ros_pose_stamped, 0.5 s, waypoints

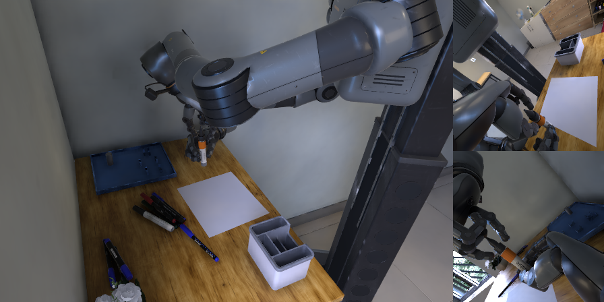R 436 6 91, -27 96 -10, 96 27 -5, 12, tips 17 31 123, 25 59 125, 6 59 124, -14 43 56. L 436 16 173, -4 -10 -99, 100 -3 -3, 14, tips 16 -25 124, 25 -68 125, 6 -43 72, -13 -40 65. Base. Camera 306 766 625, 6 -83 -56, -99 -11 5
right_pose: {position: {x: 0.4364, y: 0.0057, z: 0.0911}, orientation: {x: -0.461, y: -0.579, z: -0.392, w: 0.546}}
right_gripper: {position: 0.0122}
right_thumb: {thumb_x: 0.0175, thumb_y: 0.0305, thumb_z: 0.1233}
right_index: {index_x: 0.0246, index_y: 0.0593, index_z: 0.1250}
right_middle: {middle_x: 0.0056, middle_y: 0.0592, middle_z: 0.1239}
right_ring: {ring_x: -0.0136, ring_y: 0.0430, ring_z: 0.0563}
left_pose: {position: {x: 0.4356, y: 0.0157, z: 0.1728}, orientation: {x: 0.717, y: 0.694, z: -0.049, w: 0.025}}
left_gripper: {position: 0.0141}
left_thumb: {thumb_x: 0.0165, thumb_y: -0.0249, thumb_z: 0.1236}
left_index: {index_x: 0.0254, index_y: -0.0676, index_z: 0.1250}
left_middle: {middle_x: 0.0056, middle_y: -0.0435, middle_z: 0.0718}
left_ring: {ring_x: -0.0131, ring_y: -0.0397, ring_z: 0.0646}
base: {forward: 0.0000, left: 0.0000, turn_left: 0.000}

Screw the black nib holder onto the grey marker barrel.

right_pose: {position: {x: 0.4370, y: 0.0062, z: 0.0919}, orientation: {x: -0.462, y: -0.579, z: -0.392, w: 0.546}}
right_gripper: {position: 0.0000}
right_thumb: {thumb_x: 0.0191, thumb_y: 0.0471, thumb_z: 0.1183}
right_index: {index_x: 0.0246, index_y: 0.0499, index_z: 0.1225}
right_middle: {middle_x: 0.0056, middle_y: 0.0529, middle_z: 0.1215}
right_ring: {ring_x: -0.0135, ring_y: 0.0430, ring_z: 0.0562}
left_pose: {position: {x: 0.4375, y: 0.0159, z: 0.1728}, orientation: {x: 0.479, y: 0.876, z: -0.059, w: 0.008}}
left_gripper: {position: 0.0146}
left_thumb: {thumb_x: 0.0166, thumb_y: -0.0249, thumb_z: 0.1236}
left_index: {index_x: 0.0254, index_y: -0.0671, index_z: 0.1250}
left_middle: {middle_x: 0.0056, middle_y: -0.0436, middle_z: 0.0738}
left_ring: {ring_x: -0.0132, ring_y: -0.0401, ring_z: 0.0659}
base: {forward: 0.0002, left: 0.0000, turn_left: 0.001}
